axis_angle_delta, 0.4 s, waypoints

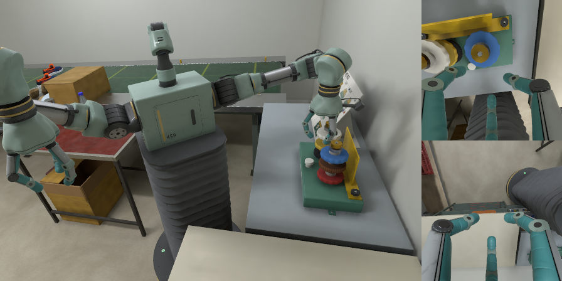R 379 -357 404, 0 0 -100, -34 94 0, 52, tips 0 -34 146, 30 17 146, -29 17 146. L 375 404 252, 0 -1 -100, 97 -26 1, 66, tips 0 32 146, 51 -29 147, -27 -16 146. Base. Camera 912 -183 736, -79 29 -54, 40 91 -10

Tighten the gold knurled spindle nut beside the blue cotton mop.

right position: 0.0 0.0 0.0; gripper: 5.1; thumb: 0.0 0.1 0.0; index: 0.0 0.0 0.0; middle: 0.0 0.0 0.0
left position: 1.1 2.6 0.3; rotation: 0.00 0.01 1.00 33.3; gripper: 5.4; index: -1.7 0.9 0.0; middle: -0.1 0.0 0.0
base: 0.0 0.0 0.0
